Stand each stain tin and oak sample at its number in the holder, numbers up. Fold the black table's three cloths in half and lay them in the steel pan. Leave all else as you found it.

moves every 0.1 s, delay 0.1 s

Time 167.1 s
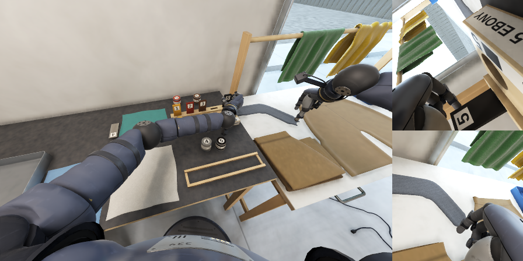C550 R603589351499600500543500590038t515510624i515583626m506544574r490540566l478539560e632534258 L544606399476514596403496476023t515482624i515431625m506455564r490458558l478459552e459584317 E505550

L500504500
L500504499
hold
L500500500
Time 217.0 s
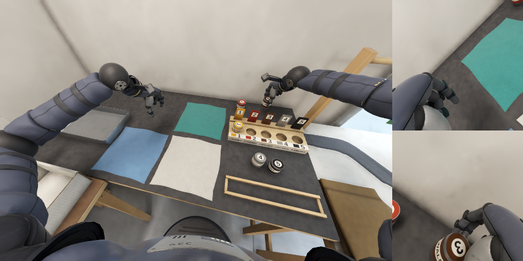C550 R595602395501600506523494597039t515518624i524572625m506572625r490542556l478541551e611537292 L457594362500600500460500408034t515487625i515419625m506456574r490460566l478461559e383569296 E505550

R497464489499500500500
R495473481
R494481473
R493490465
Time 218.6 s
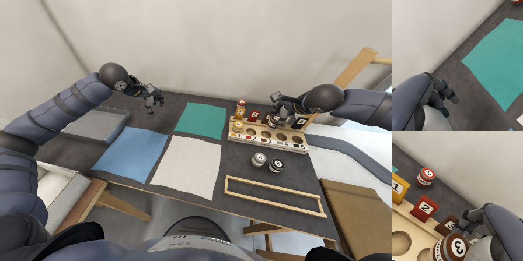C550 R585602350501600505523495597039t515518624i524572625m506572625r490542556l478541551e630537264 L457594362500600500460500408034t515487625i515419625m506456574r490460566l478461559e383569296 E505550

R500521501
R499511500
hold
hold
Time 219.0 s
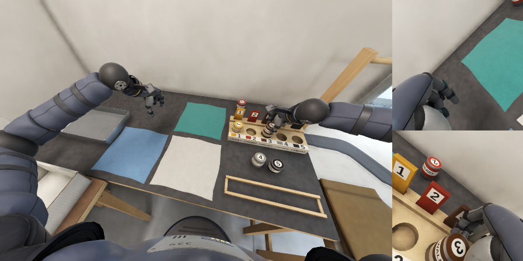C550 R585610350501600505523495597039t515518624i524572625m506572625r490542556l478541551e630539266 L457594362500600500460500408034t515487625i515419625m506456574r490460566l478461559e383569296 E505550

hold
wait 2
R501500500
R501502500500500501500t502521496m500491498r500501500
R501503501500500502500
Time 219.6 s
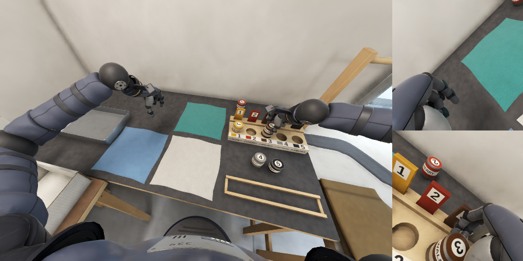C550 R585610351501600505523495597039t515518624i524572625m506572625r490543556l478541551e630539266 L457594362500600500460500408034t515487625i515419625m506456574r490460566l478461559e383569296 E505550

hold
R500501500
hold
hold
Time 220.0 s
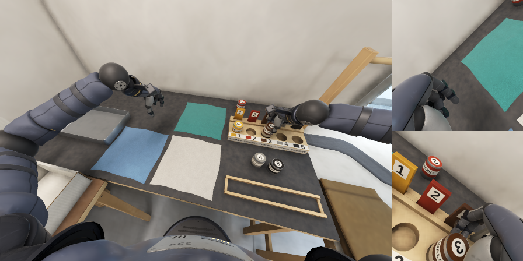C550 R585611351500600505523496597039t515519624i524572625m506573625r490543556l478541551e630540266 L457594362500600500460500408034t515487625i515419625m506456574r490460566l478461559e383569296 E505550

hold
R500500500
R500502500
R500504500
R500505499
R499504499
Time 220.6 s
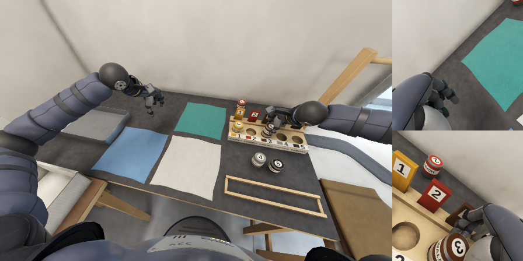C550 R585612351500600505523496597039t515519624i524572625m506573625r490543556l478541551e630540266 L457594362500600500460500408034t515487625i515419625m506456574r490460566l478461559e383569296 E505550

R499504500
R500504500
R500504500e501506500
R500504500e501507500
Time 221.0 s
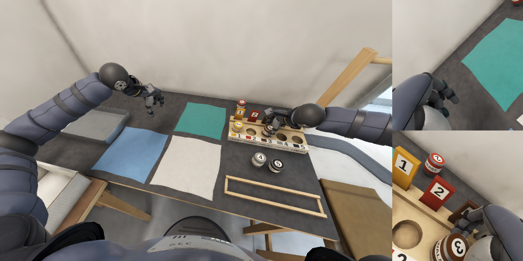C550 R585615351500600505523496597039t515519624i524572625m506573625r490543556l478541551e630542266 L457594362500600500460500408034t515487625i515419625m506456574r490460566l478461559e383569296 E505550

R500504499
R500504500
R500504500
R500503500
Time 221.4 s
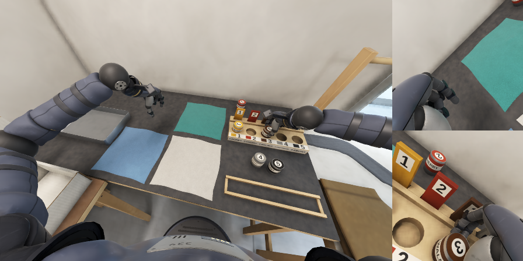C550 R585617351500600505523496597039t515519624i524572625m506573625r490543556l478541551e630543267 L457594362500600500460500408034t515487625i515419625m506456574r490460566l478461559e383569296 E505550

R500501499499500501500
R500501499
R500501500500500500500
hold
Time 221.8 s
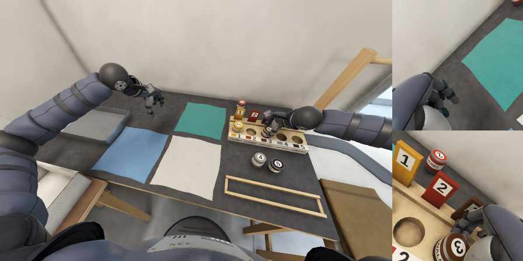C550 R585617351499600504523496597039t515519624i524572625m506573625r490543556l478541551e630543267 L457594362500600500460500408034t515487625i515419625m506456574r490460566l478461559e383569296 E505550

hold
Rt501510498i499495499m500495499
Rt500499500i500499500m500499500
Rt500498500i500502500m500501500
Rt500498500i500503500m500503500
R500501499t500497500i500504500m500504500
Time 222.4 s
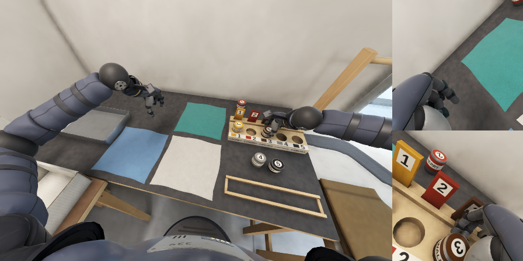C550 R585617351499600504523496597043t515516624i524574625m506574625r490543556l478541551e630543267 L457594362500600500460500408034t515487625i515419625m506456574r490460566l478461559e383569296 E505550

Rt500494500i500507500m500508500r500499502l500499501
Rt500495500r500500504l501497503
Rt500498500r500499505l501498505
Ri500502500m500501500r500499503l500499503
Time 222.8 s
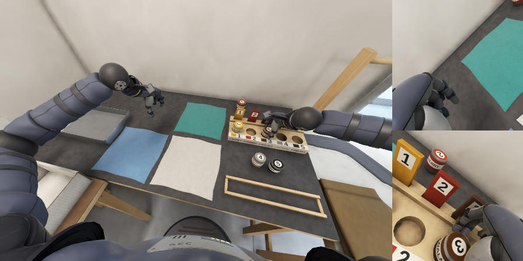C550 R585617351499600504523496597055t515511624i524581625m506582625r490542560l479539554e630544267 L457594362500600500460500408034t515487625i515419625m506456574r490460566l478461559e383569296 E505550

Rr500497504l500500502
Rr500498504l500501503
hold
Rr500500502l500501503
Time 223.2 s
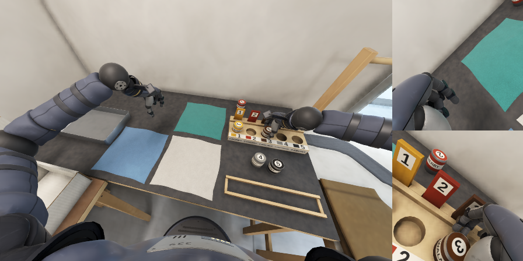C550 R585617351499600504523496597055t515512624i524582625m506582625r490540564l478540558e630544267 L457594362500600500460500408034t515487625i515419625m506456574r490460566l478461559e383569296 E505550

Rr500500502
Rl501500501
R500495500
R500487500l501499500
R500477500
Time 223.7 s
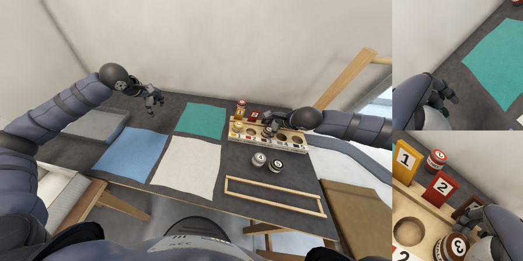C550 R585616351499600504523496597055t515512624i524582625m506582625r490540566l479540559e631543266 L457594362500600500460500408034t515487625i515419625m506456574r490460566l478461559e383569296 E505550

R499468501
R499462504t500499500i500502500m500502500
R498458507500500499500
R495461513t500497500i500503500m500503500
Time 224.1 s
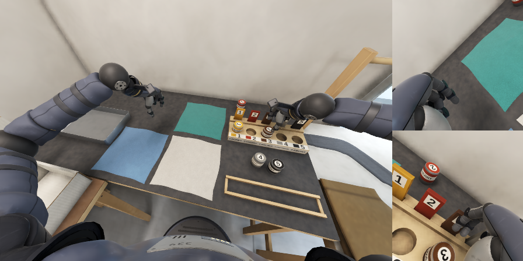C550 R585601352499600505523496597056t515511624i524583625m506583625r490540566l479539559e631538265 L457594362500600500460500408034t515487625i515419625m506456574r490460566l478461559e383569296 E505550

R492468521500500498500t500498500e488481517
R489478529t500498500
R488488537
R486495541t500499500i500501500m500501500
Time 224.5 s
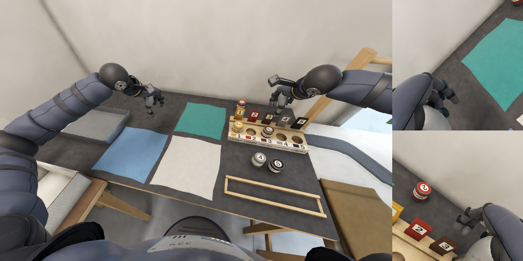C550 R581589362501600504523495597061t515509624i524585625m506585625r490540566l479539559e624532275 L457594362500600500460500408034t515487625i515419625m506456574r490460566l478461559e383569296 E505550

R485499543t500499500
R485500544t500499500m500501500
R485500544t500499500
R485502543t500499500i500501500m500501500
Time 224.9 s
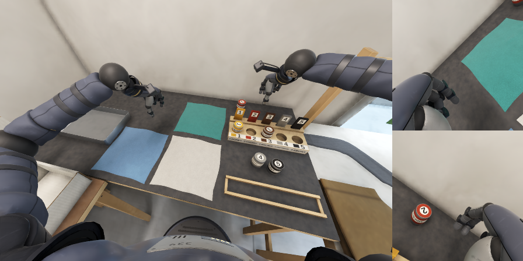C550 R575588381501600504523496597063t515508624i524586625m506586625r490540566l479539559e611531290 L457594362500600500460500408034t515487625i515419625m506456574r490460566l478461559e383569296 E505550

R486506542e467505529
R488514538
R490523533
R492530525
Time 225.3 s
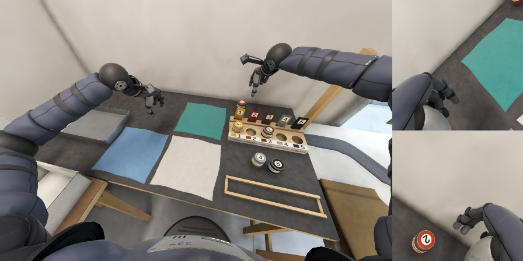C550 R569592399501600504523496597064t515508625i524586625m506586625r490540566l479539559e597536302 L457594362500600500460500408034t515487625i515419625m506456574r490460566l478461559e383569296 E505550

R495533517
R498531510
R500526505
R500516502
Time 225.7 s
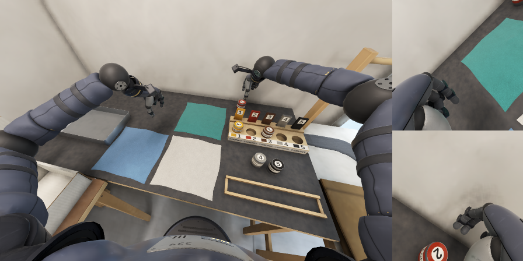C550 R566606406501600504523496597064t515508625i524586625m506586625r490540566l479539559e592544307 L457594362500600500460500408034t515487625i515419625m506456574r490460566l478461559e383569296 E505550

R500507500
hold
hold
R501503499
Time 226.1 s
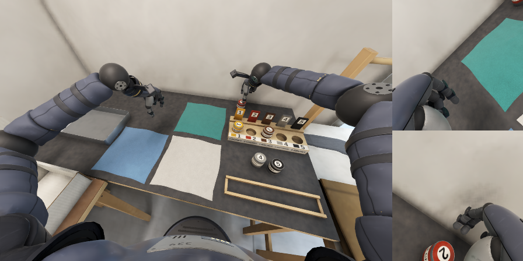C550 R567609406501600505523495597064t515508625i524586625m506586625r490540566l479539559e591545307 L457594362500600500460500408034t515487625i515419625m506456574r490460566l478461559e383569296 E505550

R501507500
R500513500
R499516499
R499518499501500500500
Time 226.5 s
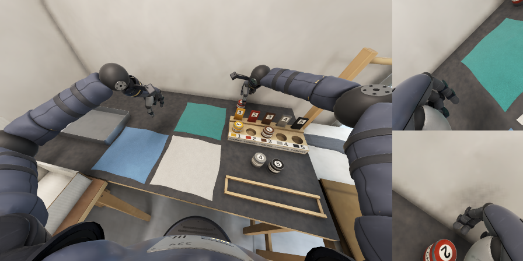C550 R567613406501600504523495597064t515508625i524586625m506586625r490540566l479539559e591547307 L457594362500600500460500408034t515487625i515419625m506456574r490460566l478461559e383569296 E505550

R500517500
R500514499
R500508499
R500504500
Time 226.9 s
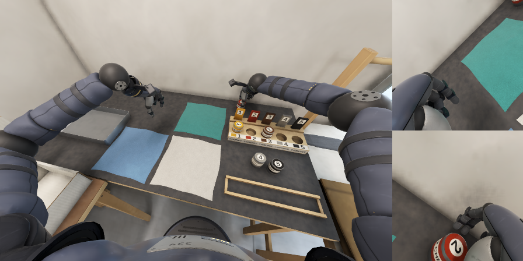C550 R567619406501600505523494597064t515508625i524586625m506586625r490540566l479539559e591550307 L457594362500600500460500408034t515487625i515419625m506456574r490460566l478461559e383569296 E505550

hold
hold
R500500499
hold
Rt500504500i500496500m500496500
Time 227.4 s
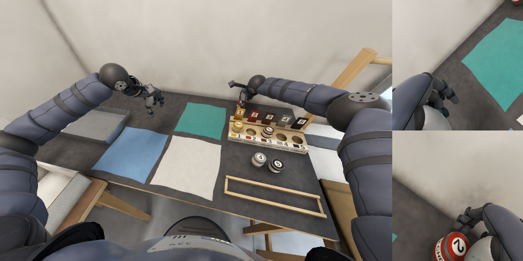C550 R567620406501600505523494597064t515508625i524586625m506586625r490540566l479539559e591551307 L457594362500600500460500408034t515487625i515419625m506456574r490460566l478461559e383569296 E505550

Ri500495500m500495500
Rt500505500i500495500m500495500
Rt500504500i500495500m500495500
Rt500504500i500495500m500495500
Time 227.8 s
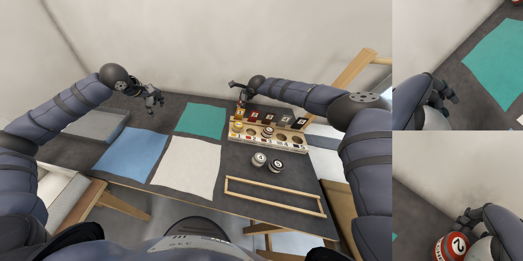C550 R567620406501600505523494597055t515512625i524581625m506582625r490540566l479539559e591551307 L457594362500600500460500408034t515487625i515419625m506456574r490460566l478461559e383569296 E505550

Rt500504500i500495500m500495500
Rt500504500i500495500m500495500
Rt500504500i500495500m500495500
Rt500504500i500495500m500495500
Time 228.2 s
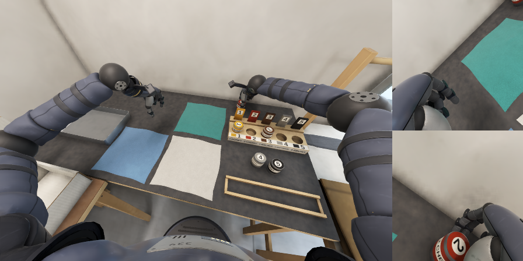C550 R567620406501600505523494597044t515516625i524575625m506575625r490540566l479539559e591551307 L457594362500600500460500408034t515487625i515419625m506456574r490460566l478461559e383569296 E505550

Rt500504500i499500500m500499500
Rt500505499i499498499m500498499r500500499
Rt501512498i499494499m500495498r500500497l500500498
Rt501519496i499489498m500490497
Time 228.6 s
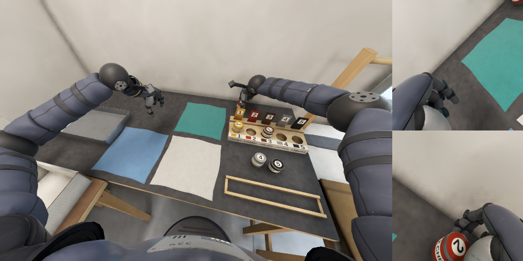C550 R567620406501600505523494597041t515518624i523574625m506574625r490540566l479539559e591551307 L457594362500600500460500408034t515487625i515419625m506456574r490460566l478461559e383569296 E505550

Rt501519496m500490497r500500497l501500497
Rt501520496i499489498m500489497r500500497
Rr500500497l501501498
Rr500500497l500500498
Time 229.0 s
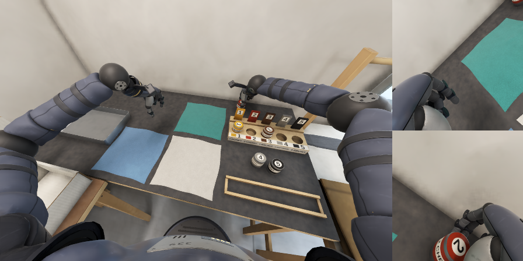C550 R567620406501600505523494597039t515519624i524573625m506573625r490540561l479540555e591551307 L457594362500600500460500408034t515487625i515419625m506456574r490460566l478461559e383569296 E505550

Rr500500497l500500498
hold
R500498500r500501497l500501498
R500492500
R500483500
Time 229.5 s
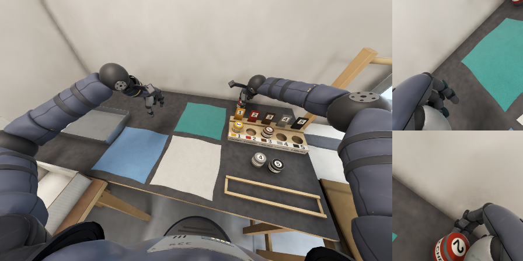C550 R567619406501600505523495597039t515519624i524572625m506573625r490540558l479540553e591550307 L457594362500600500460500408034t515487625i515419625m506456574r490460566l478461559e383569296 E505550

R500475500500499500500t502521495r500501499l500501499
R500468499
R500463497
R500460496r499501499l500501499
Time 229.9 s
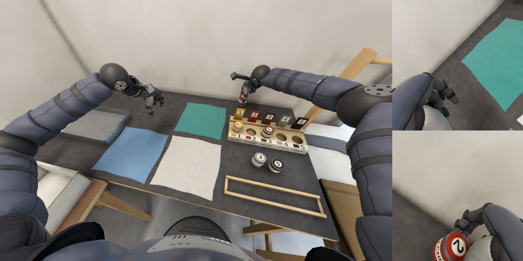C550 R566606405501600505523494597039t515519624i524573625m506573625r490541557l478541552e593544306 L457594362500600500460500408034t515487625i515419625m506456574r490460566l478461559e383569296 E505550

R500460494
R500462490
R501468484r500502499
R501476478e515480486
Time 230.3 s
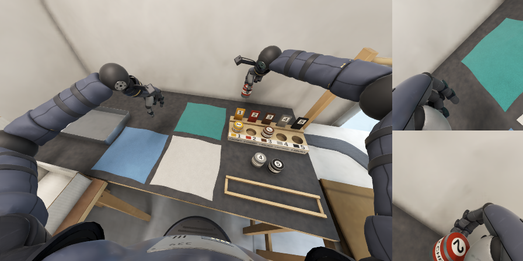C550 R567590401501600506523494597039t515519624i524573625m506573625r490542556l478542551e597535302 L457594362500600500460500408034t515487625i515419625m506456574r490460566l478461559e383569296 E505550

R501485471
R501492465
R502497461499500500500
R502499459
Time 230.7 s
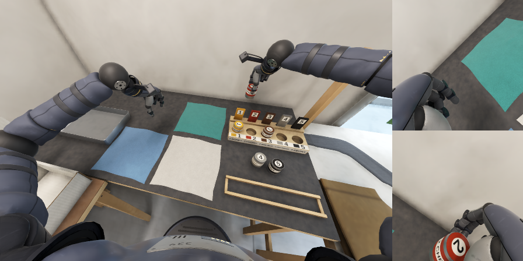C550 R567585386501600506523494597039t515519624i524573625m506573625r490543555l478542551e607529293 L457594362500600500460500408034t515487625i515419625m506456574r490460566l478461559e383569296 E505550

R501500459
R501501459
R502502460
R501504462
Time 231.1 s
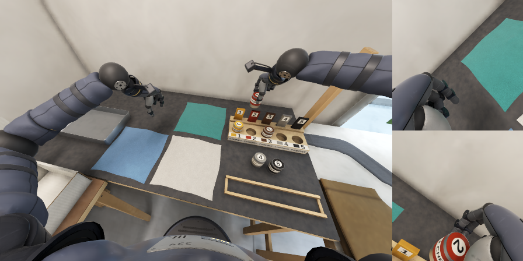C550 R568586368501600506523494597039t515519624i524573625m506573625r490543555l478542551e617528283 L457594362500600500460500408034t515487625i515419625m506456574r490460566l478461559e383569296 E505550

R501510468
R501518474e511505488
R501527481e507508494
R500533488e504511499
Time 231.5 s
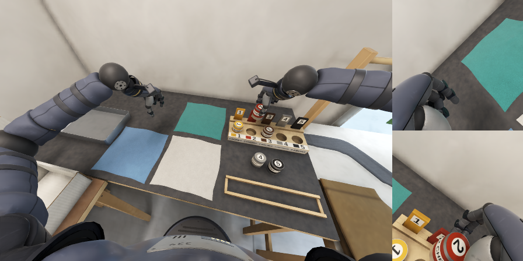C550 R568594357501600505523494597039t515519624i524573625m506573625r490543555l478542551e622531277 L457594362500600500460500408034t515487625i515419625m506456574r490460566l478461559e383569296 E505550

R500535493
R500532497
R500526499
R500519499
